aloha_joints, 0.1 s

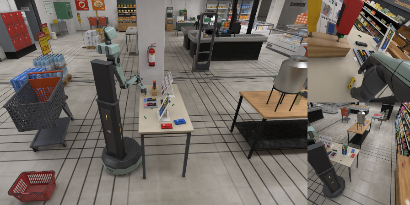R joints -4 18 75 -35 -106 108, 556 -91 910, 0 0 -100, -34 -94 0, 33, tips 19 20 149, 20 92 150, 7 53 90, -13 48 80. Torso joints 823. Base. Camera -1421 -1208 2133, 77 37 -52, 43 -90 0
[-0.064, 0.307, 1.307, -0.614, -1.851, 1.884, 0.29, 0.019, 0.020, 0.149, 0.020, 0.092, 0.150, 0.007, 0.053, 0.090, -0.013, 0.048, 0.080, 0.823, 0.000, 0.000, 0.000]

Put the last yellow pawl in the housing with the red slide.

[-0.059, 0.321, 1.246, -0.602, -1.807, 1.899, 0.29, 0.019, 0.020, 0.149, 0.019, 0.092, 0.150, 0.007, 0.053, 0.090, -0.013, 0.048, 0.079, 0.823, 0.000, 0.000, 0.000]
